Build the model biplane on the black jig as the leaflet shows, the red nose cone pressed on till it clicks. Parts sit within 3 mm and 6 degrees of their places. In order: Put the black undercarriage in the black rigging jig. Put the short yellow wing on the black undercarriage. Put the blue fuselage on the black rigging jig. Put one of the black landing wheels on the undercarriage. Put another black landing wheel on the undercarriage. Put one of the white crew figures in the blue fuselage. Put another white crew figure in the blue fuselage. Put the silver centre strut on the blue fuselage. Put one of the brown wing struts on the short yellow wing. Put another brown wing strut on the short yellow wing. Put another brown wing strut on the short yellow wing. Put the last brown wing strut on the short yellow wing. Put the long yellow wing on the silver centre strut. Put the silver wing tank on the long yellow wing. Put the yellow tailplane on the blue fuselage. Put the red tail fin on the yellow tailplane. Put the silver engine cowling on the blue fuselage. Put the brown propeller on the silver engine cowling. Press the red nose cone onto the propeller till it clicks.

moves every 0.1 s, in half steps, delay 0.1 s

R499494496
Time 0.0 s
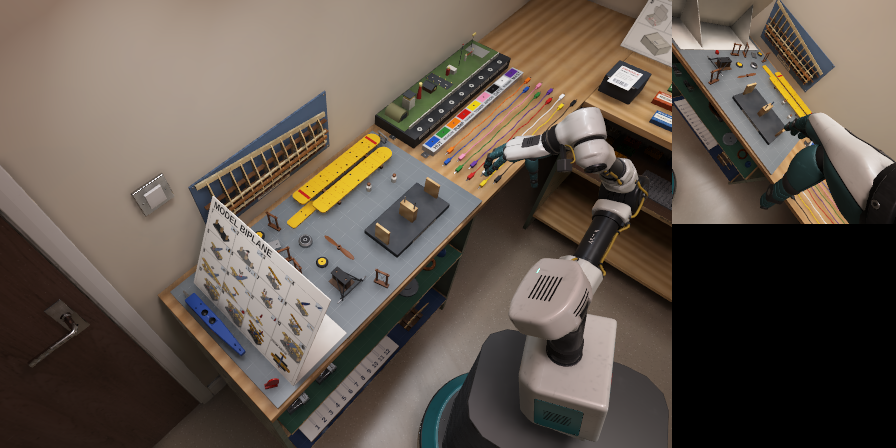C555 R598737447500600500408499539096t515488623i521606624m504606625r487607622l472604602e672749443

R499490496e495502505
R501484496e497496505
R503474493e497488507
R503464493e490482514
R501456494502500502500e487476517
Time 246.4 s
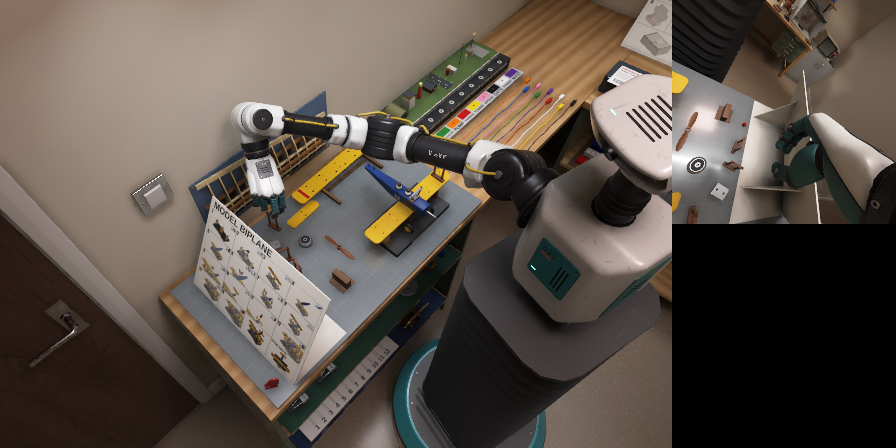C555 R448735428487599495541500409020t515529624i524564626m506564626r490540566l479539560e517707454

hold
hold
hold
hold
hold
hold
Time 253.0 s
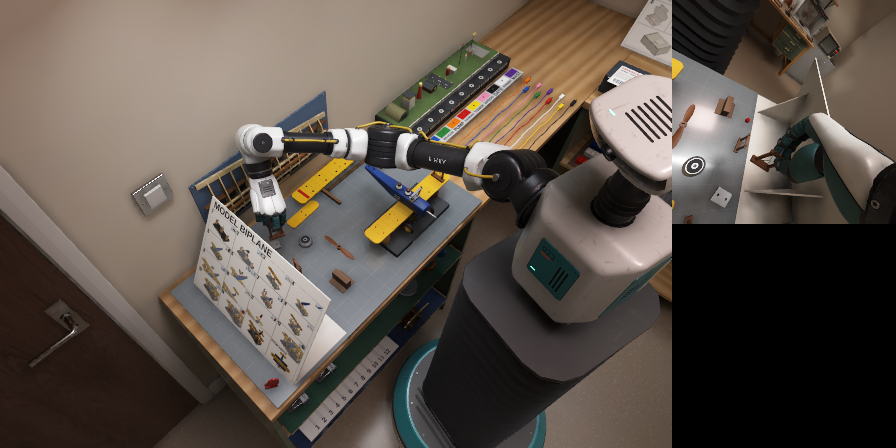C555 R447744425487599494540500408002t515538624i524554625m506554625r490543556l478542551e518710453

R497406482502508500500
R496424478502508500500
R496444480502508500500
R496466480502508502500
R497482482502508502500
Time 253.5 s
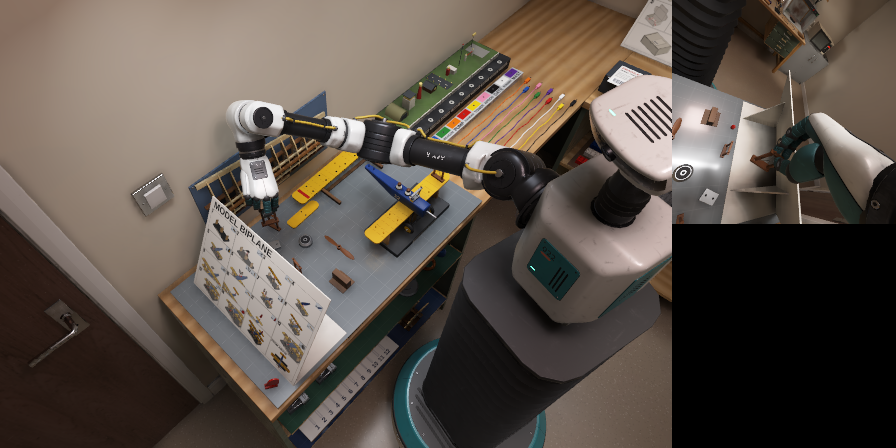C555 R446727421486599496534501406002t515538624i524554625m506554625r490543556l478542551e514707451

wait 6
R504498497
hold
hold
hold
B499501497
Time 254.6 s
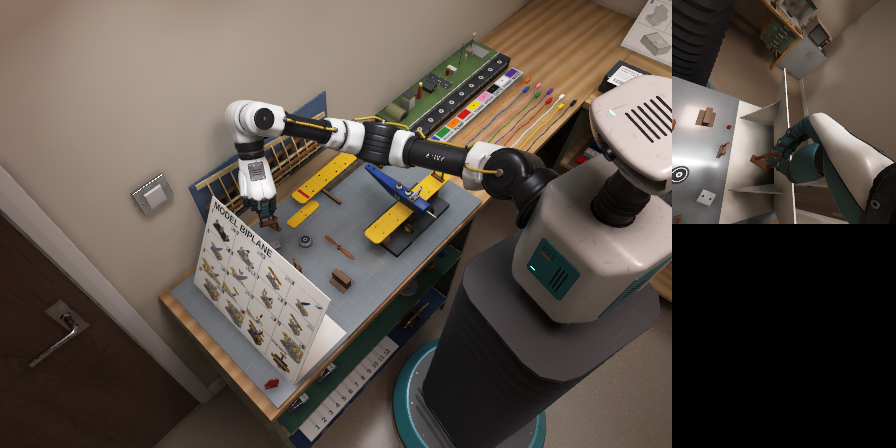C555 R445727419486599497532502405002t515538624i524554625m506554625r490543556l478542551e514707450

B497503490
R504496499 B493506478
B489509466
B486512454
B483514444
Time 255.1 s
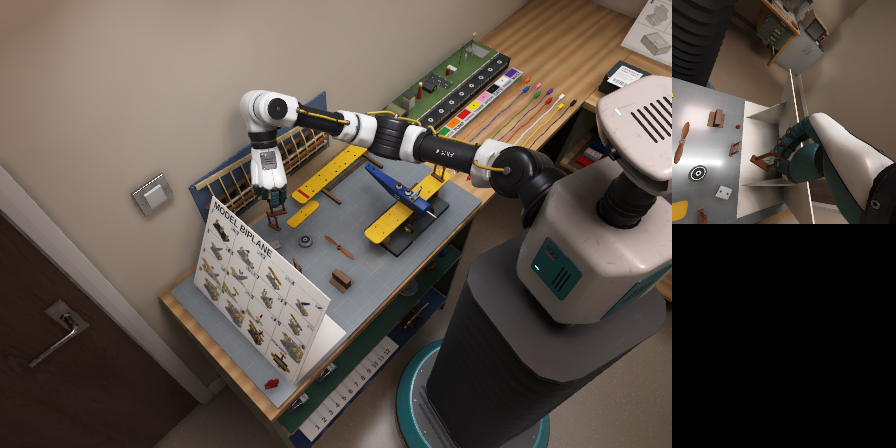C555 R456727433486599498523502403002t515538624i524554625m506554625r490543556l478542551e528707458

B481517436
B479519429
B477521424
B476522420
B476522418
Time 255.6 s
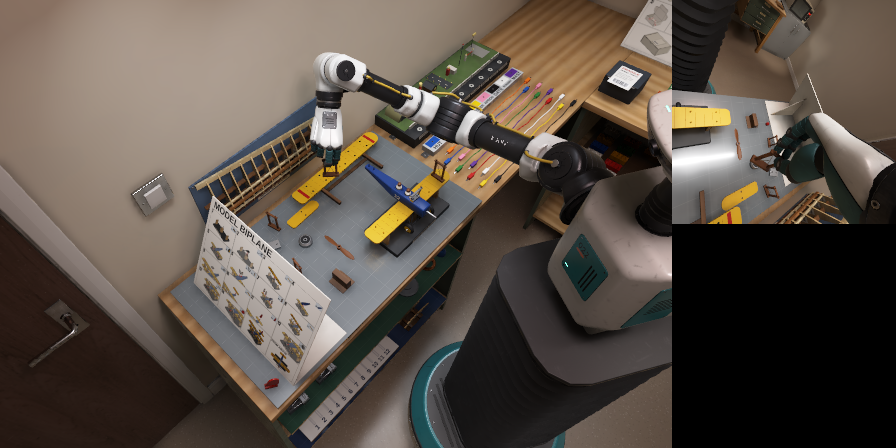C555 R493727464486599502497501400002t515538624i524554625m506554625r490543556l478542551e568707469

B476522418
B477521422
B478520426
B480519431
B482517438
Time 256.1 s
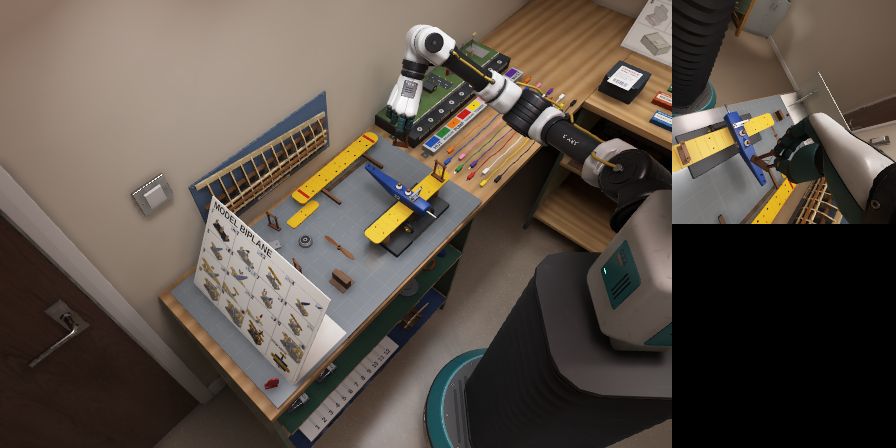C555 R540727486487599506470501405002t515538624i524554625m506554625r490543556l478542551e614707470

B485514448
R498498498502500498500 B487511458
B490508470
B494504482
R496500499
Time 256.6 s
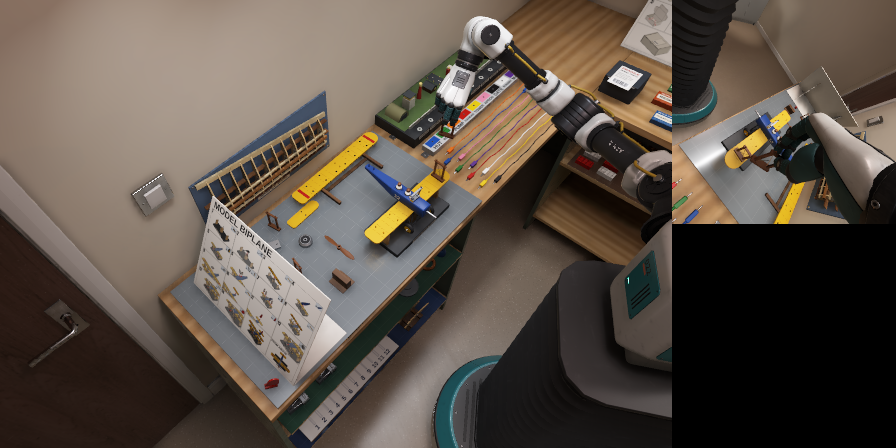C555 R566727491488599508457502410001t515538624i524554625m506554625r490543556l478542551e636707466

Ri498493497m500495498
hold
hold
hold
hold
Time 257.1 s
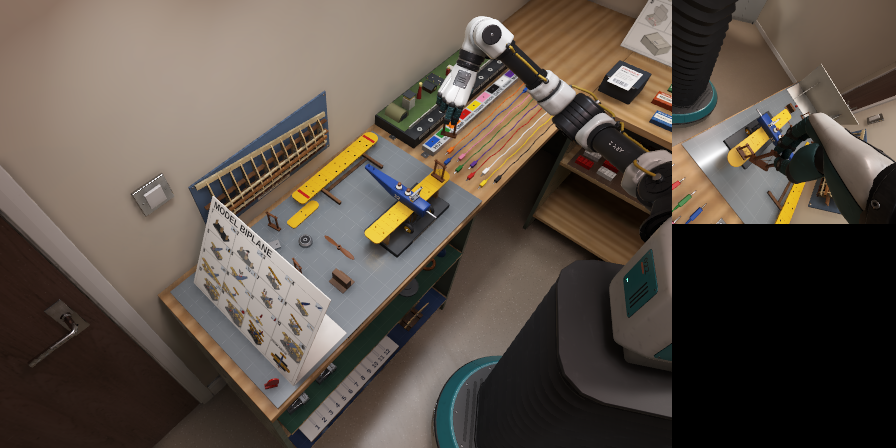C555 R565727492489599508457502410001t515538624i523554625m506554626r490543556l478542551e636707466

hold
hold
hold
hold
hold
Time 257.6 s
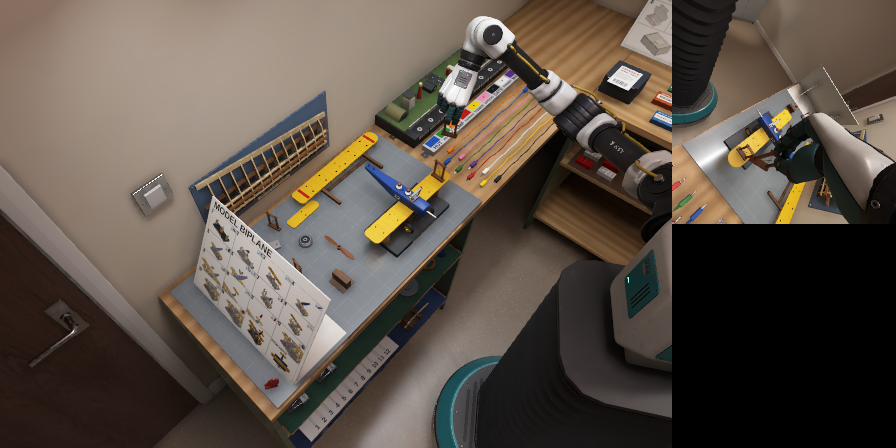C555 R565727492489599508457502410001t515538624i523554625m506554626r490543556l478542551e636707466

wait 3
R501496496
R496496491500504500500
R490496481498508502500
R483498473498514502500
R477500464499518504500
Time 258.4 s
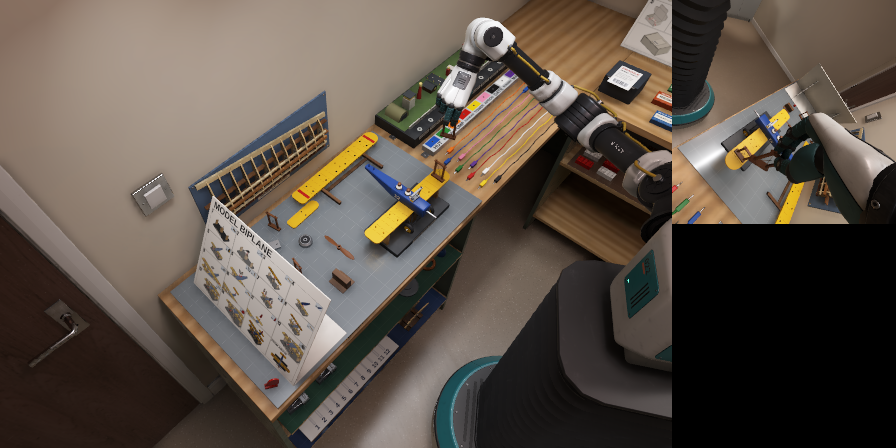C555 R563727489488599508452501412001t515538624i523554625m506554626r490543556l478542551e638708466

R469508455497524505500
R466520449495526507500
R467538451495526507500
R472554456497522507500
R477572466497518505500
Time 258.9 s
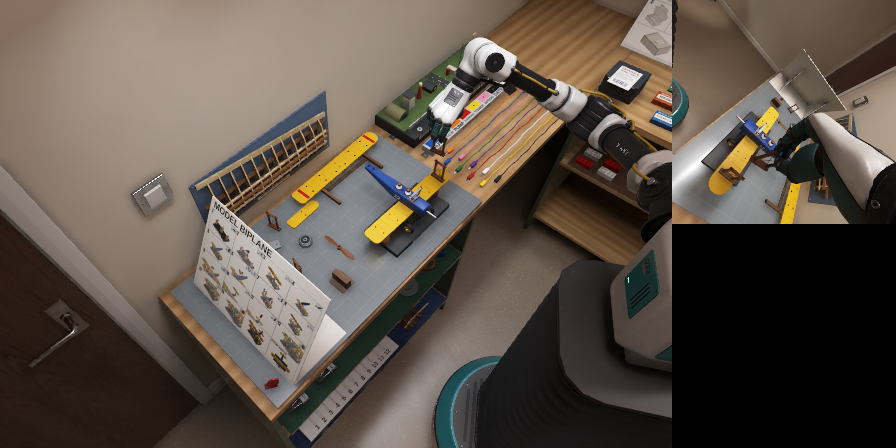C555 R555734479485599508436496424001t515538624i523554625m506554626r490543556l478542551e646710466

R480586471499514504500i499494498m499494497
R486584478498512502500
R489576482498508502500
R492562487498506502500
R494548491500504502500
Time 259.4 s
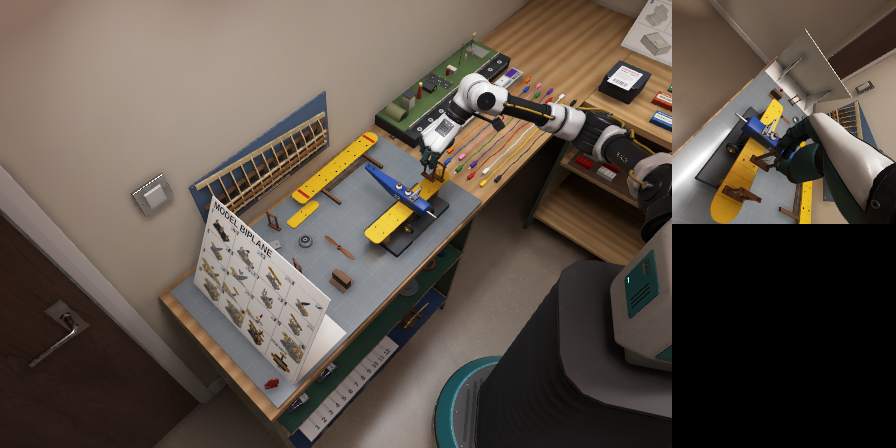C555 R552754473484598507429493430002t515538624i523554625m506554625r490543556l478542551e649719462

R497528494
R499514496
hold
hold
hold
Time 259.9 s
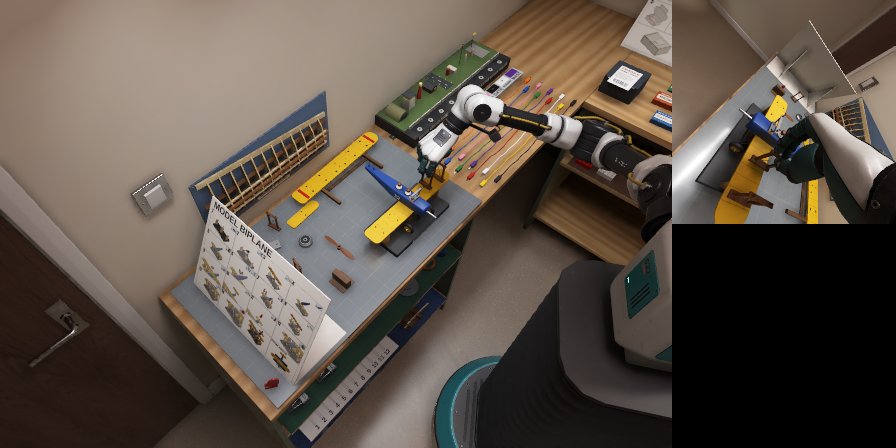C555 R551759473483598508428493430002t515538624i523554625m506554625r490543556l478542551e649722460

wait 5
R500496498
hold
hold
hold
R499500496497498496500
R499502496495496495500
R499504496
R499506496
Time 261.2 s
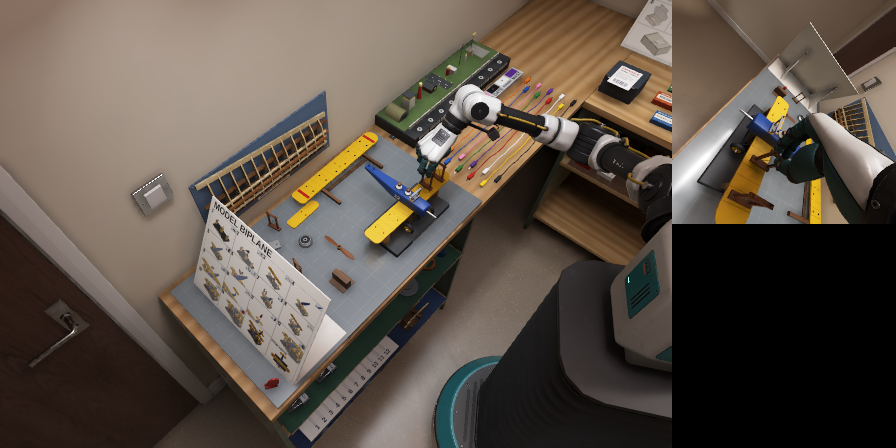C555 R551759473485599505429493429002t515538624i523554625m506554625r490543556l478542551e646724459

hold
R502504498
R502504498
R502506498
R500506498
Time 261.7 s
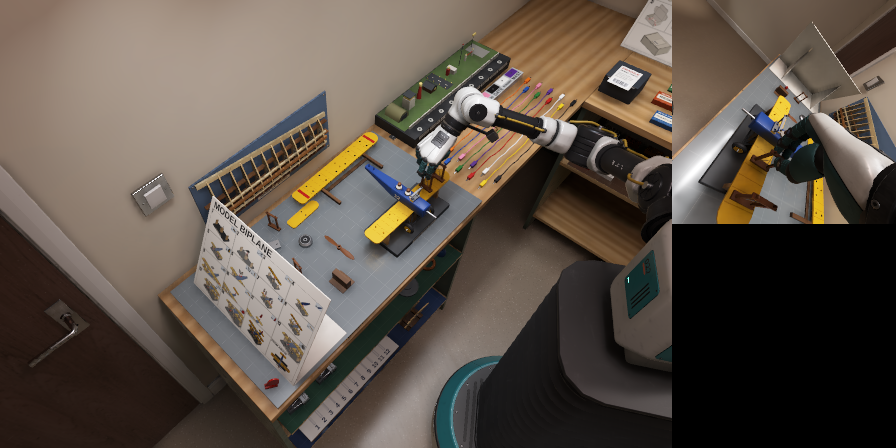C555 R551761473485599505430493429002t515538624i523554625m506554625r490543556l478542551e646725459

R500506498
hold
hold
hold
Rt501509497i499495498m500496498
Rt500503499i500498499m500498499
